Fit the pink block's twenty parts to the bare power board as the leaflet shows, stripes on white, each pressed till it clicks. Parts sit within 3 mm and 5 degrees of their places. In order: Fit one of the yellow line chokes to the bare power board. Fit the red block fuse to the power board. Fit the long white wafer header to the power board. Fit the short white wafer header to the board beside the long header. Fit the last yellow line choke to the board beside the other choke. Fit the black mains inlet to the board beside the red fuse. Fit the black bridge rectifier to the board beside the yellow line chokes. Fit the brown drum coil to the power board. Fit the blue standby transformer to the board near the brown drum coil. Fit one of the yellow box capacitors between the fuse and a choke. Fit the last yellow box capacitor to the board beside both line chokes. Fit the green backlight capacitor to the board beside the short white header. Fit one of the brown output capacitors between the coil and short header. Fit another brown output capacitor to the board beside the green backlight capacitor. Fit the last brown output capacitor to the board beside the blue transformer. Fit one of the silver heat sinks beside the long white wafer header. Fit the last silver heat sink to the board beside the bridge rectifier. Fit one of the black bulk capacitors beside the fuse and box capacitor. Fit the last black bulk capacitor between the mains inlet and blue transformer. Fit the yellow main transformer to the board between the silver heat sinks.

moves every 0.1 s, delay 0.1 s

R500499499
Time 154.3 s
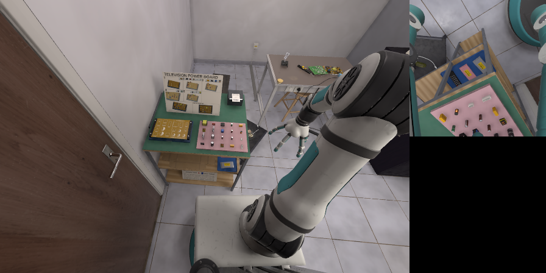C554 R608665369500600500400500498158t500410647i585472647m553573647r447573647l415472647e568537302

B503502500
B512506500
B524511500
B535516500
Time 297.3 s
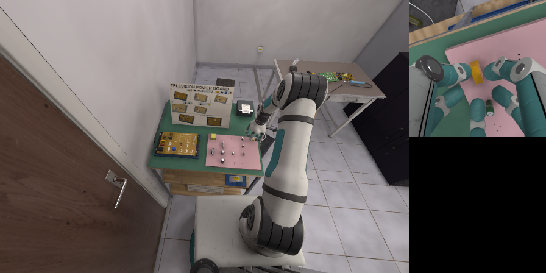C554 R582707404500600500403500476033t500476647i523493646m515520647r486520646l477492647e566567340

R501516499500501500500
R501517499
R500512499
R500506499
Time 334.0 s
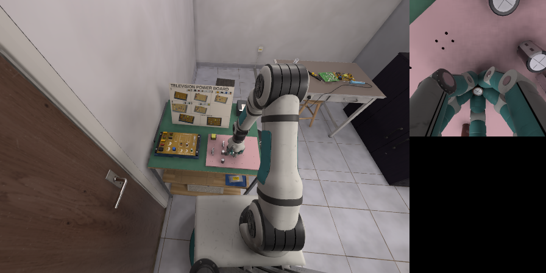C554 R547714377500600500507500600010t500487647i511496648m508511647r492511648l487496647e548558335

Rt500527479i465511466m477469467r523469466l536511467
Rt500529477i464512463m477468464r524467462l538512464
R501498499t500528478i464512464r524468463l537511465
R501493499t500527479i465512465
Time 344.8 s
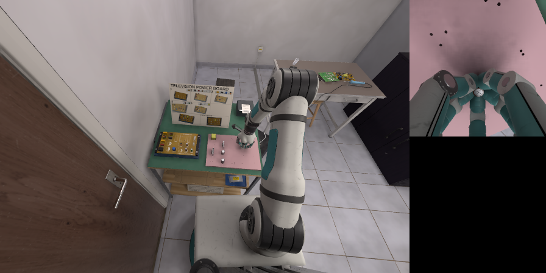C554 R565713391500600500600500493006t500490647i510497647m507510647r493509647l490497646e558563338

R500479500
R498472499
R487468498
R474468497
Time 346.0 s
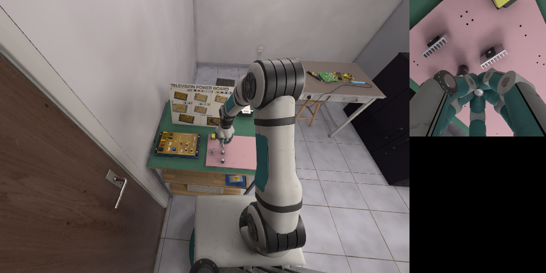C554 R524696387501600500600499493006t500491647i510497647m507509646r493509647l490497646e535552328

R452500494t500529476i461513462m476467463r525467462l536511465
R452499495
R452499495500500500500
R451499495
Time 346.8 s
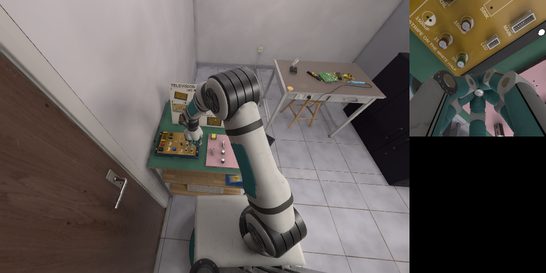C554 R481696383502600500600498493006t500491646i510497647m507510646r493510647l490497646e514558325

R459507495t500529478
R468513496
R483518498
R496518499
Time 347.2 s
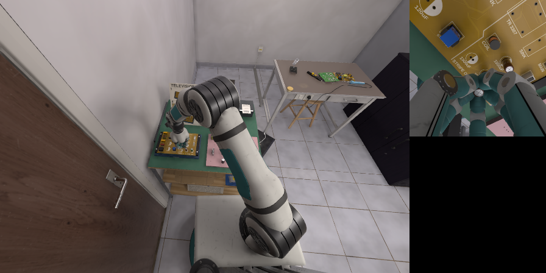C554 R464701381502600500600498493006t500491646i510497647m507510646r493509647l490497646e506565326

R501514499
R502508499
R501503499
R501500499
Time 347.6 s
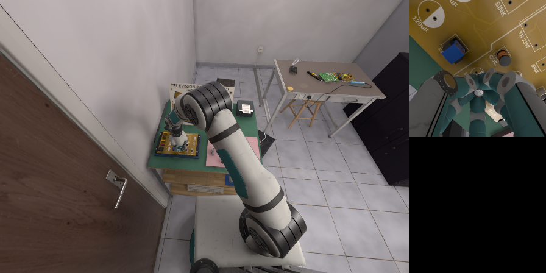C554 R464707381501600500600499493006t500491646i510497647m507510646r493509647l490497646e504567327

hold
hold
R500499499
R499501499
R500502499500500499500
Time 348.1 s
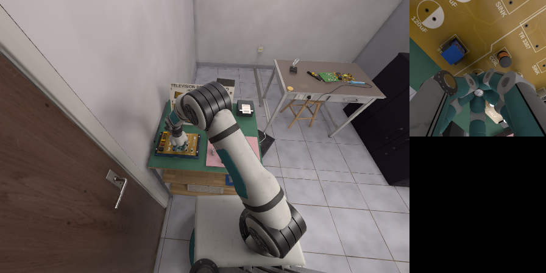C554 R464707381501600500600499493006t500491646i510497647m507510646r493509647l490497646e504568328

R501503499
R501503499
R501503499
R501504499
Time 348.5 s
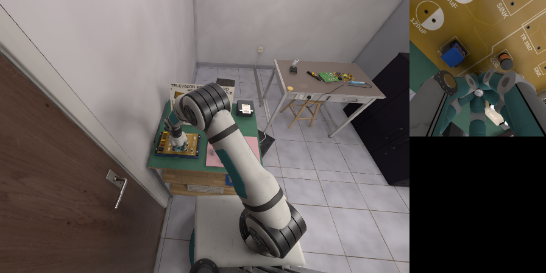C554 R464708382502600500600498493006t500491646i510497647m507510646r493509647l490497646e504569328

hold
hold
hold
R501502498
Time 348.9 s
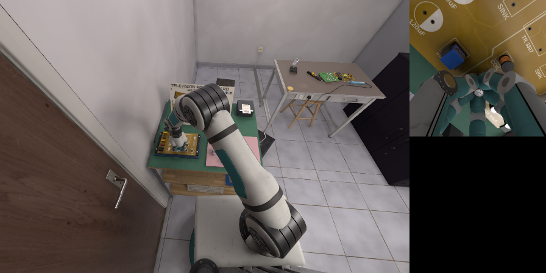C554 R464709382502600500600498493006t500491646i510497647m507510646r493509647l490497646e503569328

R501505498
R501507498
R502509498
R502508498500500500500t500530476
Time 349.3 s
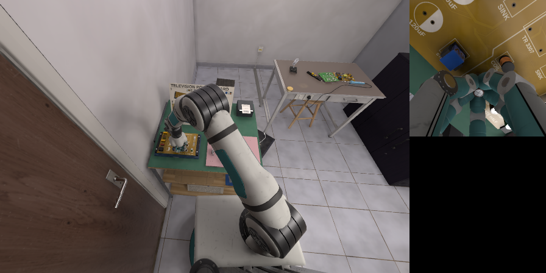C554 R463709382502600500600498493006t500491646i510497646m507510646r493510647l490497645e503570329

hold
hold
R502503498
R502499498t500523484i468510474m481473475r520473474l529509476
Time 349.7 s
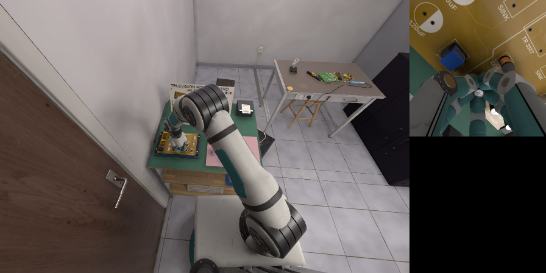C554 R463709382502600501600498493006t500491646i510497646m507510646r493509647l490497645e503570329

Rt500508495i488504493m493490493r508490493l511503493
R502499498t500500499i499500500m499500500r501500500l501500500
Rt500499500i500500499m500501500r500501500l500500499
Ri500500499r500500499l500500499
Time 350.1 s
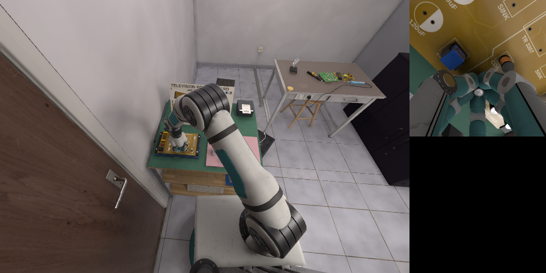C554 R464709382502600500600498493009t500489647i511497648m508511647r492511648l489496646e503569328

Rt500500499i500500499m500500499r500500499l500500499
Rt500498499i502500499m501502499r499502499l498500499
Rt500497499i502499499m502503499r498503499l497500499
R501499499i502500499
Rt500499500m501501500r499501500l500500501
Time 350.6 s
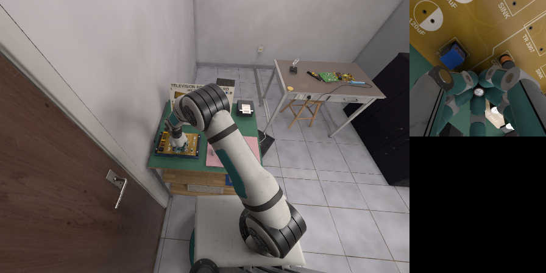C554 R464709381502600500600498493015t500486646i514496646m509513646r491513646l486496645e503569328

Rm499499500
R501496500i501499501l501500501
R501492500t500499500l500499500
R501487499l499499500
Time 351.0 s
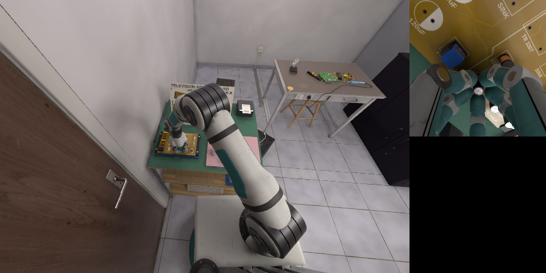C554 R464708381502600500600498493015t500485646i515495647m509513646r490513646l486496646e504568328

R501483499
R505478499m500500501
R509477498499500500500
R509481499
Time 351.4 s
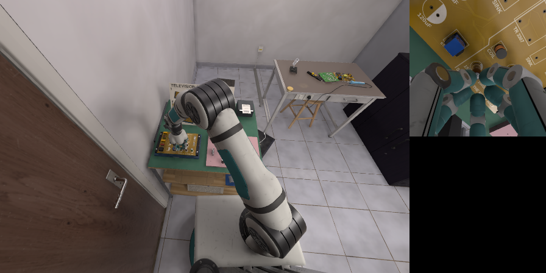C554 R466699381502600500600498493016t500484646i516495647m509513647r490513646l485495646e507562325

R506488500499500500500t500500501
R503494499
hold
R501499499
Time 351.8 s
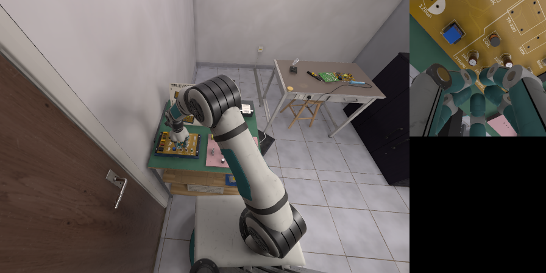C554 R467696381502600499600498493016t500484647i516495647m509513647r490513646l485495646e508561324

hold
Rt500499500m501500500l499500501
Rt500489503i513496505m507509503r494508504l487496505
Rt500465507i546485507m521528507r480527508l453485507
Rt500446504i571477498m530542505r466547504l429477498
Rt500446498i576475483m536550496r465548497l424475483
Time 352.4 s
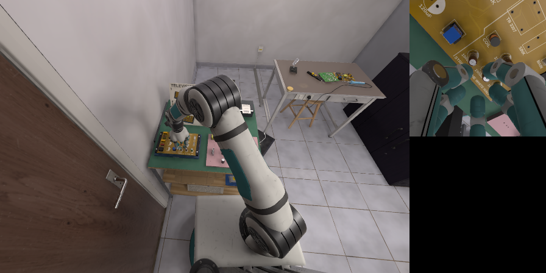C554 R467696381502600499600498493057t500462653i542487655m521529653r479529653l459487654e508561324

Rt500459493m526537493r474536493l449483481
Rt500477494
Ri510497492l485495489
Ri507498494l490497492
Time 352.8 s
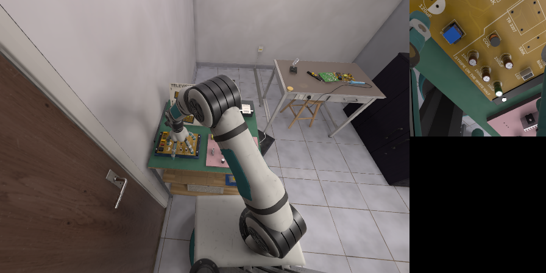C554 R467696381502600499600498493158t500411647i604466637m551571648r448572648l396466637e508561324

R503499499t500505500i508498493m500499499r501499499
R509499499t500511499m498496499r503496499
R517499499499500501500t500512499m496493499r505494499
R524499498498500501500t500510500m495492500r505493500
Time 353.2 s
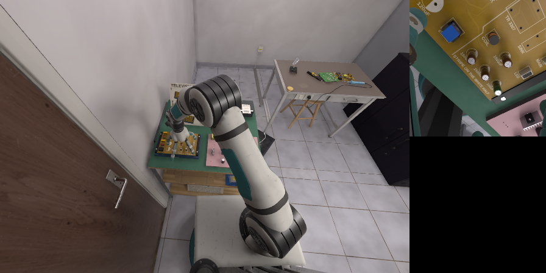C554 R469696381502600499600498493153t500418647i612464630m550569647r450569647l388464630e510560325

R529500498497500500500t500507500m494492500r506492500
R530500498497500500500t500505500m494492500r506491500
R531500498497500501500t500504500m493491500r506491500
R530499498497500501500t500505500m493491500r506491500
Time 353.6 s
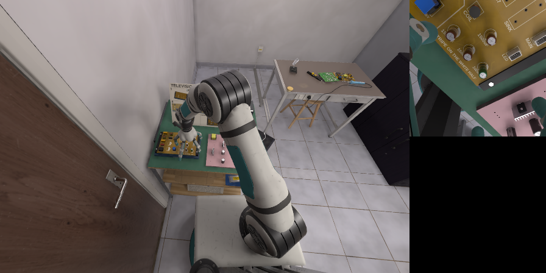C554 R481697381501600494600499493130t500427647i613464629m543559647r457559647l388464630e516557326

R530499498t500506500m493491500r507491500
R531500498498500500500t500507500m493491500r507491500
R531500499497500500500t500507500m493491500r507491500
R530500499497501500500t500507500m493491500r507491500
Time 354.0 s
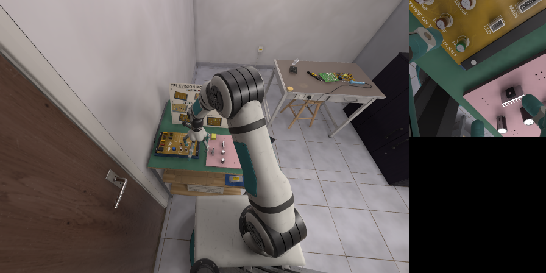C554 R494697380500600491600499493107t500435647i613464629m535548647r465549647l388464630e523556328

R530500498497501500500t500508500m493490500r507491500
R530501498497500500500t500508500m493490500r507490500
R530503498t500508500m493490500r507490500
R528508498498500500500t500509500m493490500r507490500
